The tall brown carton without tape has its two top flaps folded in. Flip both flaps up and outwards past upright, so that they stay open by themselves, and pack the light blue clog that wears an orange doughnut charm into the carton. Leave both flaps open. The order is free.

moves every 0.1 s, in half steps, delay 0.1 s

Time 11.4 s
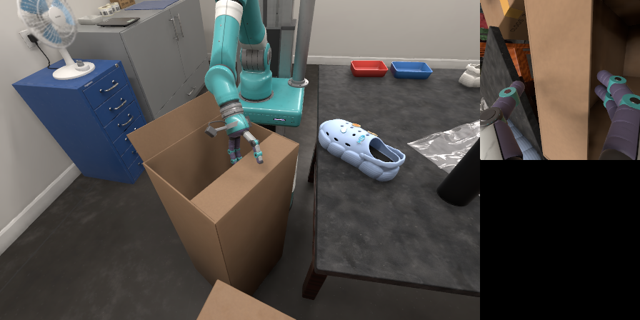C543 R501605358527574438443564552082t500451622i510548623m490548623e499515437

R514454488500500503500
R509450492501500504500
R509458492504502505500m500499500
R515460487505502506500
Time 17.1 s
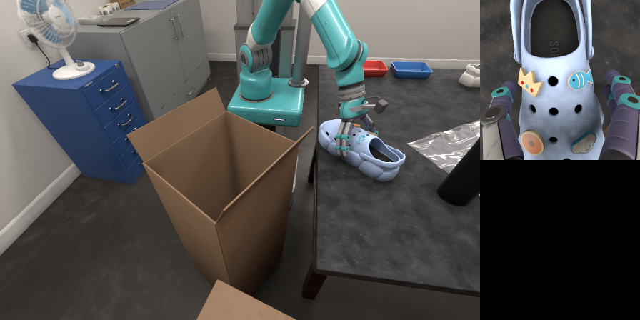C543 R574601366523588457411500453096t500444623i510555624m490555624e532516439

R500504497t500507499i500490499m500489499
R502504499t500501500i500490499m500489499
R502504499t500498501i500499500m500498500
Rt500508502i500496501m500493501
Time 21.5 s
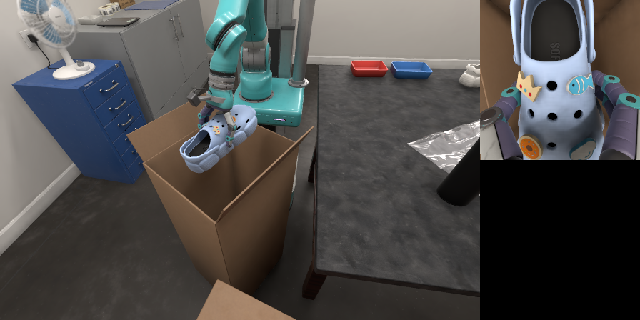C543 R480592369481596478426500567075t500452622i510540624m490545623e504512441

R503614503514500488500
R503612503514500488500
R503610503512500487500
R503612503511500488500
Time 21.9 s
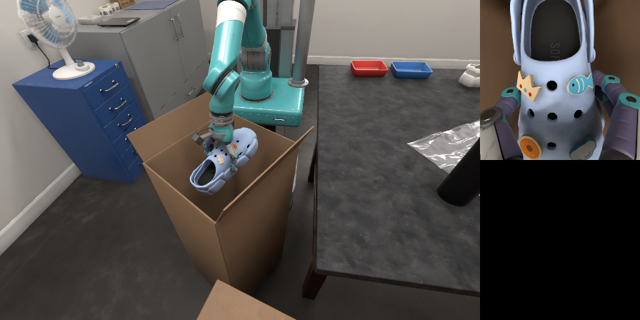C543 R480615369489599489426500567075t500452622i510540624m490545623e499521428

R501612502511500491500
R501612502508500494500
R503612503505500496500
R501612504502500496500
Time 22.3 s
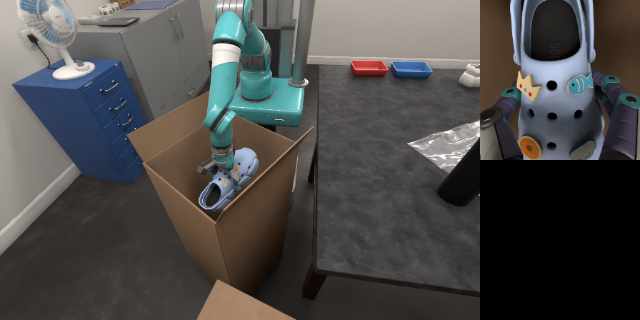C543 R481639370496600496426500567075t500452622i510540624m490545623e495535416

R503610503
R503610503502500499500
R504610502502500499500
R503612503
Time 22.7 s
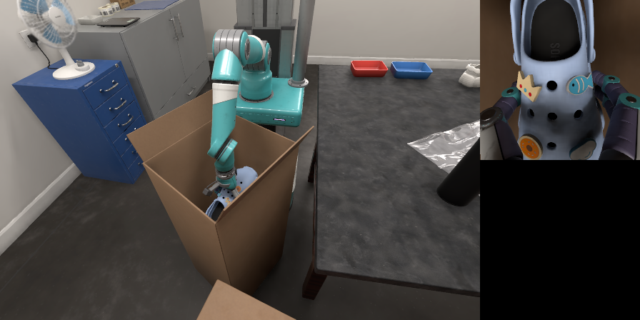C543 R481663371498600498426500567075t500452622i510540624m490545623e492552407

R503612503500500497500
R503608503502500499500
R501600502502500499500
R501584502
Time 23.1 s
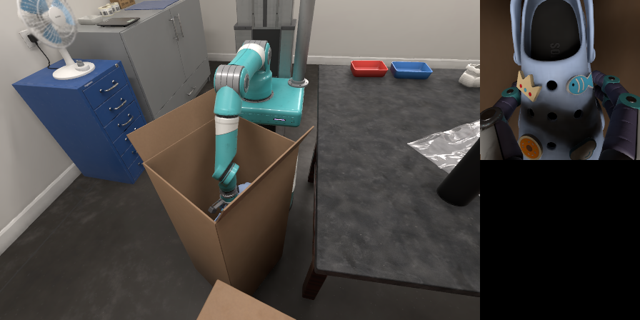C543 R482686371500600500426500567075t500452622i510540624m490545623e491572403

R500568500
R500556500
R500548500
R500528500
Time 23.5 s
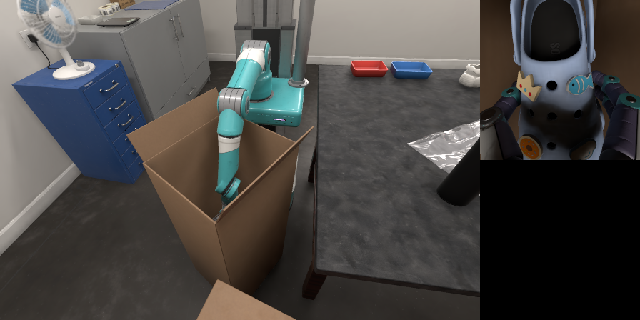C543 R482702372500600501426500567075t500453622i510540624m490545623e491588403

hold
hold
hold
Rt500512501i500492500m500489501
R500498500t500501500i500500501m500500501
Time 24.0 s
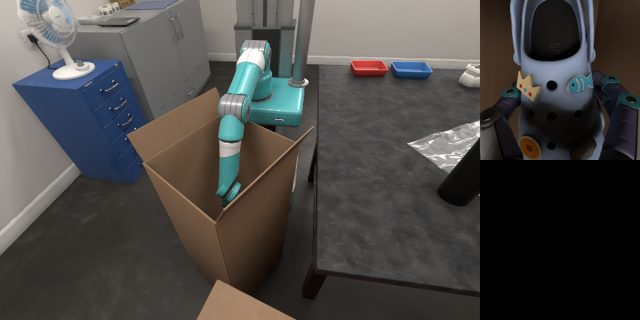C543 R482705372500600500426500567075t500453622i510540624m490545623e491592404

R500496500t500499500i500502500m500502500
R500490500t500498500i500503500m500503500
R500468500t500496500i500504500m500503500
R500442500t500493500i500510500m500507500
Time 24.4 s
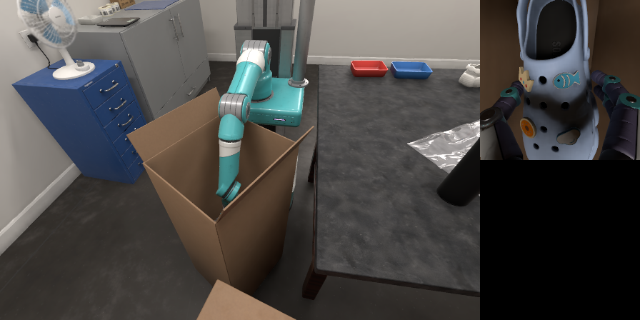C543 R482705372500600500426500567078t500451622i510542624m490547623e491591404

R500414500t500487500i500517500m500515500
R500396500500500500500t500488500i500516500
R500386500i500512499
R500384500500500500500
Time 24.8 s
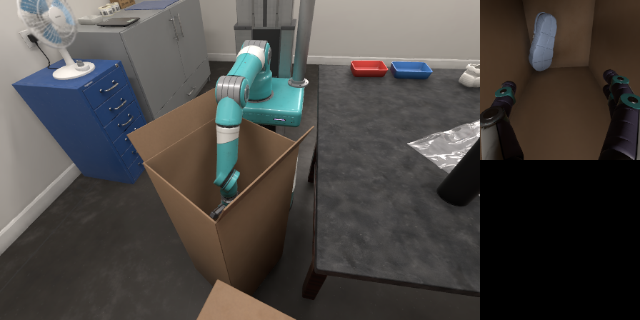C543 R482688371500600499426500567106t500439623i510558624m490560624e491574403

R500386500
R500386500500500500500
R500386500500500503500
R500384500498500504500
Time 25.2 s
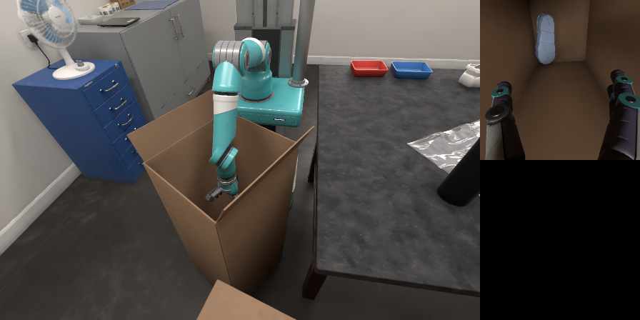C543 R482665371499600498426501567106t500436622i510563623m490563623e492553407

R500386500495500507500
R500386500491500508500
R500386500488500510500
R501386502488500513500
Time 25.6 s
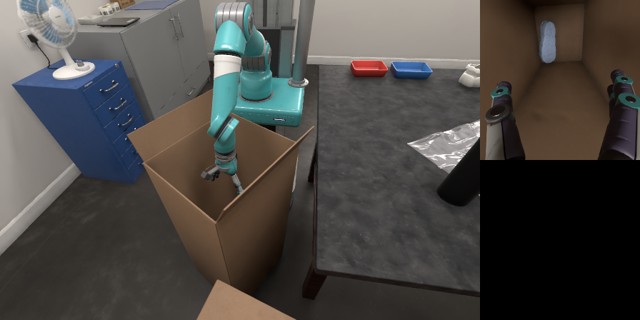C543 R482638371494600493426501567106t500436622i510563623m490563623e497530419

R501386502485500516500
R500386500482500518500
R500388500479500518500
R502388499479500518500
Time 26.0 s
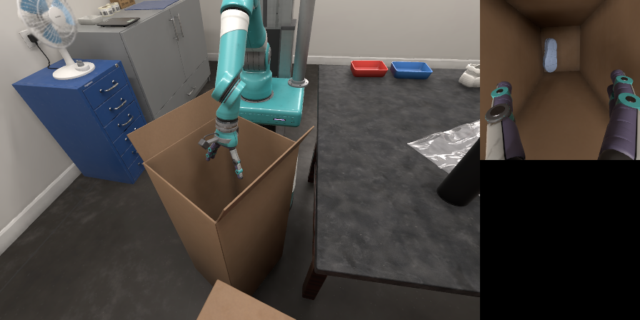C543 R482617371484597482426500567106t500436622i510563623m490563623e502519430

R500388500482500518500
R500386500482500518500
R500390500480500520500
R500396500482500518500
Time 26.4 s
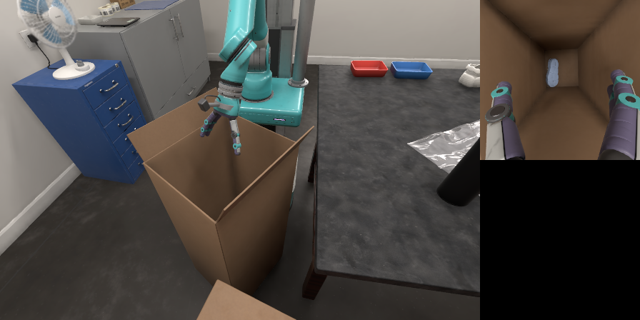C543 R482593371472590468426500567106t500436622i510563623m490563623e507509446

R500414500483500514500
R500436500488500510500
R500466500
hold
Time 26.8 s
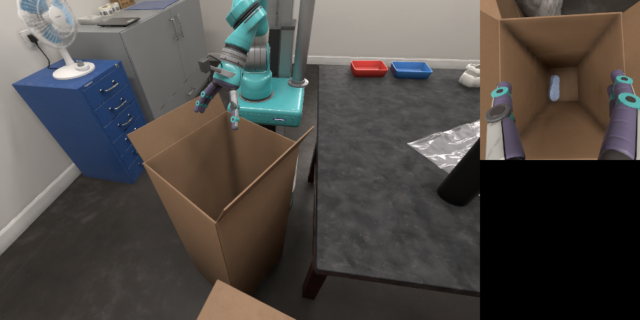C543 R482574371462582458426500567106t500436622i510563623m490563623e509506457

hold
hold
hold
hold
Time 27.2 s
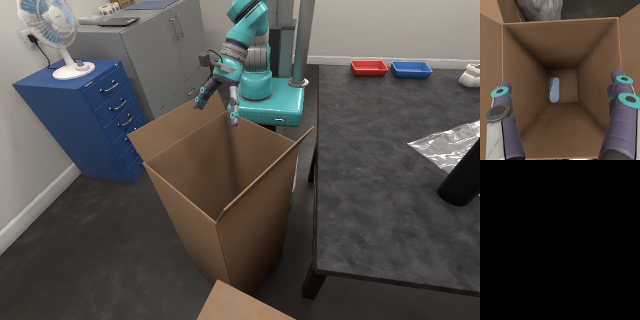C543 R482573371462582457426500567106t500436622i510563623m490563623e509506457

hold
hold
hold
hold
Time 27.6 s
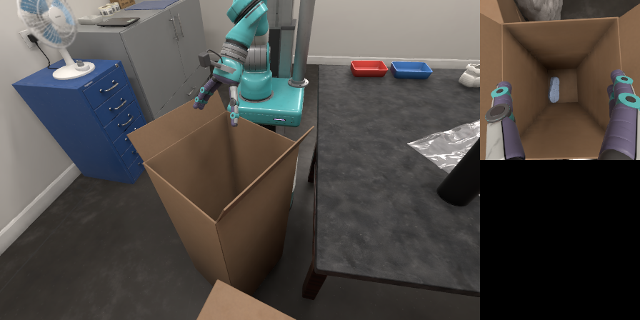C543 R482573371462582457426500567106t500436622i510563623m490563623e509506457

hold
hold
hold
hold
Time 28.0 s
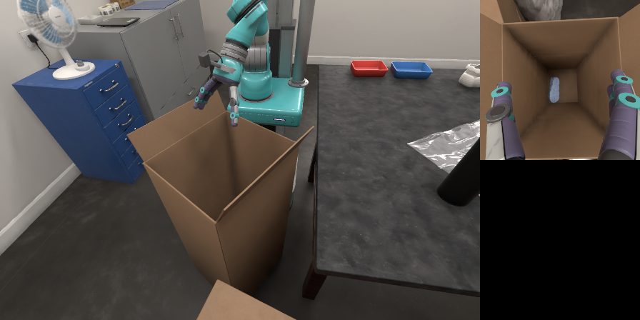C543 R482573371462582457426500567106t500436622i510563623m490563623e509506457

done
